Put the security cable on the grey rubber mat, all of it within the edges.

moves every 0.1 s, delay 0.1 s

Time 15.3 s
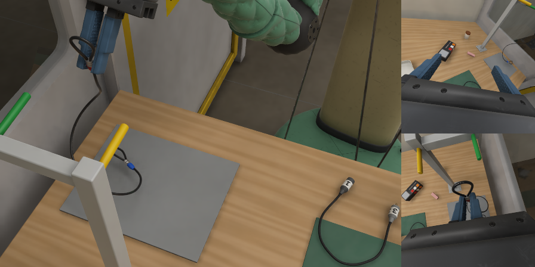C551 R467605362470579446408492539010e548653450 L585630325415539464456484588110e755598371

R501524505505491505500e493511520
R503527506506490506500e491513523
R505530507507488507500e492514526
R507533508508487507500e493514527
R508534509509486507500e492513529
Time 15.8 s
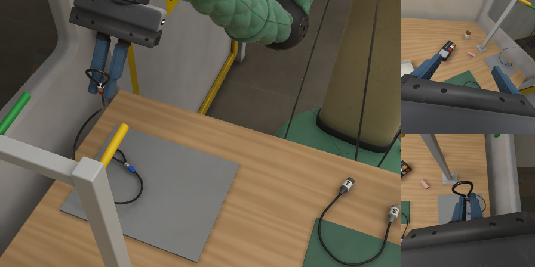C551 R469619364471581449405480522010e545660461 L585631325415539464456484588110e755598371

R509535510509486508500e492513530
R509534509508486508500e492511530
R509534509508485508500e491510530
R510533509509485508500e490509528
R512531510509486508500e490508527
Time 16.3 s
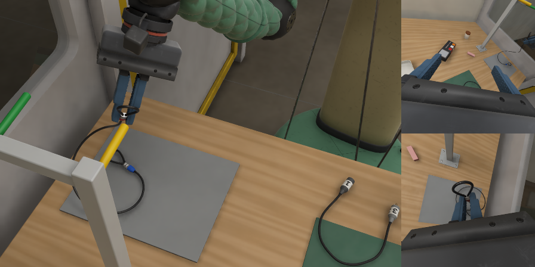C551 R473637368471585455407465493010e541667478 L585630325415539464456484588110e755598371

R514529510509486508500e491506526
R516527510509485508500e491505525
R516526510509485508500e490504524
R516525510508486507500e490503522
R517524510508486507500e489502521
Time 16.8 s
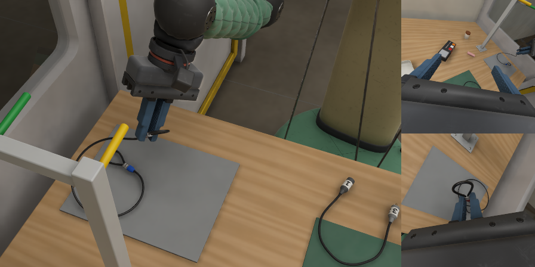C551 R481653372469587461419455464010e537671493 L585631325415539464456484588110e755598371

R517525510509485508500
R517525509509485508500
R517526509509486508500
R517527508508486507500
R514529505508487507500e489498514
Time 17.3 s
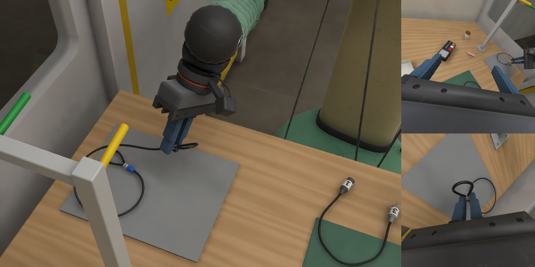C551 R490667377465588467440452436010e531672508 L585630325415539464456484588110e754598371

R513532502507488506500e490498510
R510529500505491505500e493499505
R508525498504493503500e497500501
R505518498503495503500e498499498
R503511499e499499497
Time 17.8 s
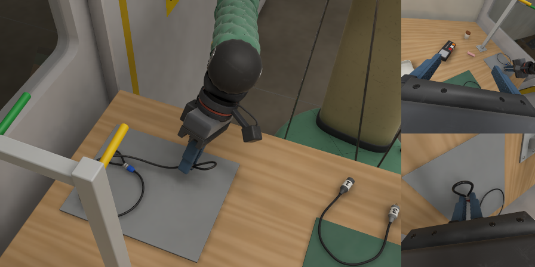C551 R496682377462588470456455422010e528672513 L585631325415539464456484588110e754598371

R502505500500499501500
R500501501500499500500
hold
hold
R500499501500500500522
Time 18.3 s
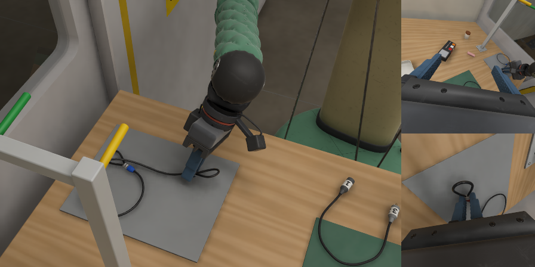C551 R497685376462587470459455420010e528672513 L585630325415539464456484588110e754598371

hold
hold
hold
hold
hold
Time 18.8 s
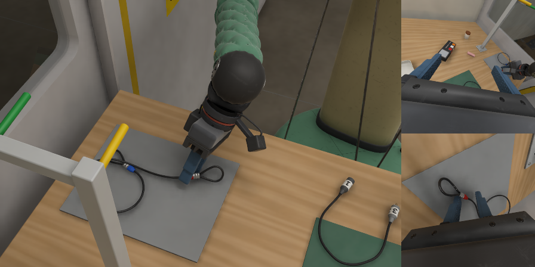C551 R497685376462587471459455420032e528672513 L585631325415539464456484588110e754598371

hold
R503491504
R506483506
R508474508
R508469508
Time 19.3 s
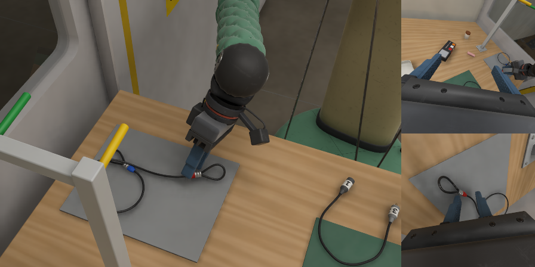C551 R498681377462587470459455420032e528672513 L585631325415539464456484588110e754598371

R507462507e496497488
R504459505e492495483
R502457503e492495480
R502461503e494495480
R502469503e495496482
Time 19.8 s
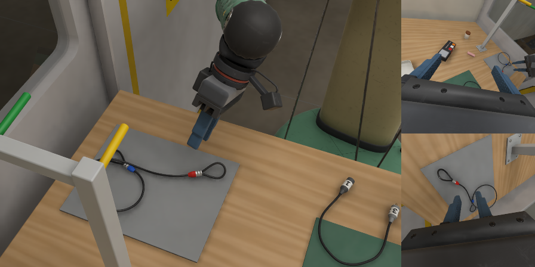C551 R501661379462587470460455420032e526671509 L585631325415539464456484588110e754598371

R501477503e496496486
R501487502e498498490
R500494501e499498493
Re499499495
hold
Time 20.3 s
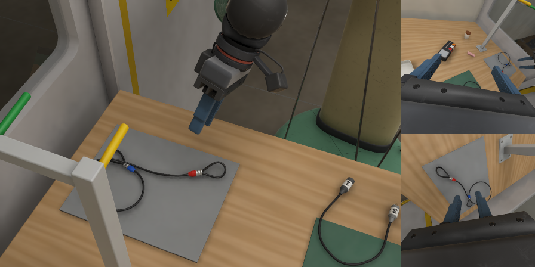C551 R502654380462587470459455420032e525670505 L585630325415539464456484588110e754598371

hold
hold
hold
hold
hold
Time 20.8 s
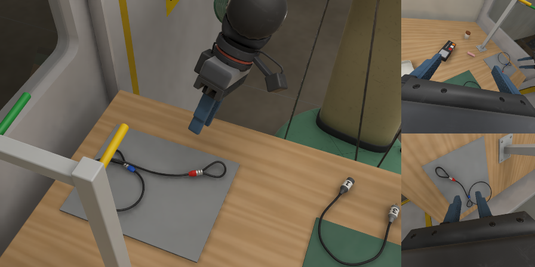C551 R502654380462588471459455420032e524670505 L585630325415539464456484588110e754598371

hold
hold
hold
hold
hold
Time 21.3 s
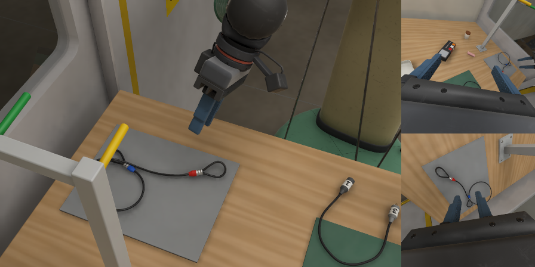C551 R502654380462588471459455420032e524670505 L585631325415539464456484588110e754598371

done
